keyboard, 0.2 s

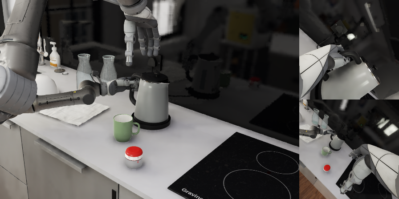R -22 228 853, 0 100 0, 42 0 91, 104, tips 9 -10 133, 25 112 135, 7 113 135, -11 113 131. L -24 501 1350, 91 -4 -41, -41 1 -91, 0, tips 25 -83 120, 24 -92 111, 5 -61 89, -13 -62 93. Camera 661, 2 39 92, 100 -5 0

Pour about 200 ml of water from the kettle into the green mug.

L> d3 r17 w1 q2 l3 ring 0 1 -1
